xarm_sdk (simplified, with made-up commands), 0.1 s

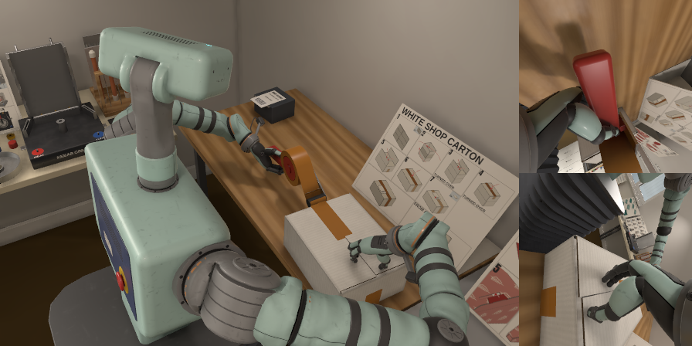R 458 -104 127, 19 17 -97, -60 80 2, 49, tips 12 10 104, 18 71 105, 3 72 105. L 503 330 108, 48 -86 20, 2 23 97, 15, tips 12 -22 104, 17 -50 105, 8 -51 105. Base. Camera -122 -609 997, 38 67 -64, 87 -49 0
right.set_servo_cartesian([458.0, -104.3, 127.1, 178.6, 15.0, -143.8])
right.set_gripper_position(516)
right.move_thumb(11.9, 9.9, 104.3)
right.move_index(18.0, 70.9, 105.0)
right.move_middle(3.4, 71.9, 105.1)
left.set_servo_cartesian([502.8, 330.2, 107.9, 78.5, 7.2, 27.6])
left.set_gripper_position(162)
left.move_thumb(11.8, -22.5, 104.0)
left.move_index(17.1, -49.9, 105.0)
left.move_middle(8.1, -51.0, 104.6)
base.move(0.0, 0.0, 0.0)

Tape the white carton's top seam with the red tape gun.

right.set_servo_cartesian([459.5, -104.4, 123.9, 178.2, 15.0, -143.9])
right.set_gripper_position(555)
right.move_thumb(13.0, 6.7, 104.5)
right.move_index(18.1, 71.9, 105.1)
right.move_middle(3.4, 72.1, 105.2)
left.set_servo_cartesian([500.9, 332.1, 106.0, 78.4, 7.3, 27.6])
left.set_gripper_position(4)
left.move_thumb(17.4, -59.5, 85.2)
left.move_index(16.5, -28.1, 94.4)
left.move_middle(4.2, -37.9, 98.6)
